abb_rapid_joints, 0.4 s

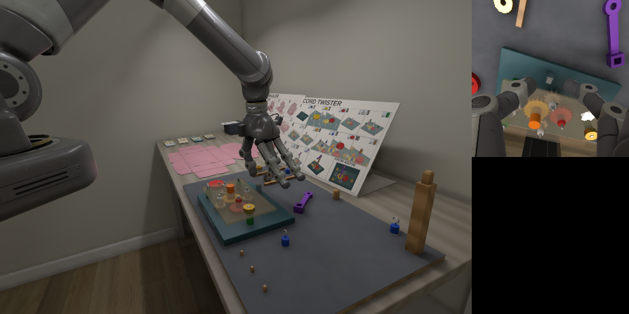R joints -5 45 -41 108 29 51 36, 521 -242 102, 0 0 -100, -34 -94 0, 37, tips 0 -31 175, 30 122 159, 0 29 178, -30 122 159. Torso joints 803. Base. Camera -63 -547 374, 79 52 -32, 53 -85 -8
MoveAbsJ [-5.1,44.7,-41.5,108.3,29.0,50.6,36.1], vmax, fine, tool0;
g_MoveTo 37.1;
Set_thumb [0.0,-31.3,175.5];
Set_index [30.3,122.3,159.2];
Set_middle [0.0,29.1,177.6];
Set_ring [-30.3,122.3,159.1];
Set_torso [803.3];
Set_base [0.0,0.0,0.0];

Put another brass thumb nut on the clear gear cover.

MoveAbsJ [-2.4,45.0,-36.2,104.7,25.1,49.7,24.2], vmax, fine, tool0;
g_MoveTo 37.6;
Set_thumb [0.0,-31.2,175.6];
Set_index [30.3,125.0,156.6];
Set_middle [0.0,28.4,177.5];
Set_ring [-30.3,125.0,156.5];
Set_base [-0.1,0.0,0.0];
